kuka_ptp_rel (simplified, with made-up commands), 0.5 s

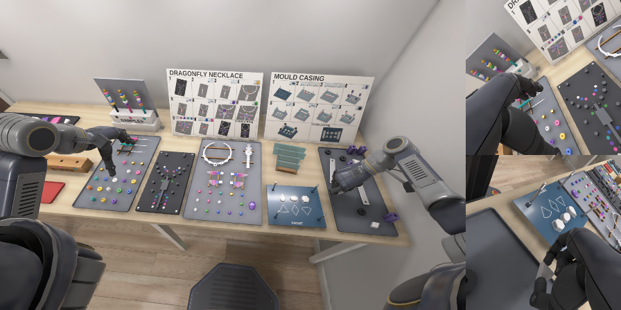R joints 60 63 -84 52 98 -95 -118, 446 -365 31, 1 0 -100, -32 95 -1, 9, tips 18 29 107, 18 63 108, 7 44 64, -10 41 58, -22 41 52. L joints 89 54 -62 119 58 -92 9, 404 368 230, 0 0 -100, -100 0 0, 96, tips 15 12 123, 21 -106 124, 4 -106 125, -13 -107 122, -28 -104 102. Torso joints 660. Base. Camera 108 6 664, 60 5 -80, 9 -100 0

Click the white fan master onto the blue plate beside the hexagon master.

R: PTP_REL {A1 -0.69, A2 -0.97, A3 -8.14, A4 20.72, A5 -1.73, A6 -2.80, A7 -0.39}
R: GRIP(0.0)
R: SET_thumb({thumb_x 0.9, thumb_y 1.0, thumb_z 0.1})
R: SET_index({index_x 1.0, index_y 0.0, index_z 0.1})
R: SET_middle({middle_x 0.0, middle_y 1.0, middle_z 0.1})
R: SET_ring({ring_x 0.1, ring_y 2.4, ring_z -1.9})
R: SET_little({little_x -0.4, little_y 0.8, little_z -0.9})
L: PTP_REL {A1 -0.15, A2 0.10, A3 0.03, A4 -0.08, A5 0.00, A6 -0.02, A7 0.09}
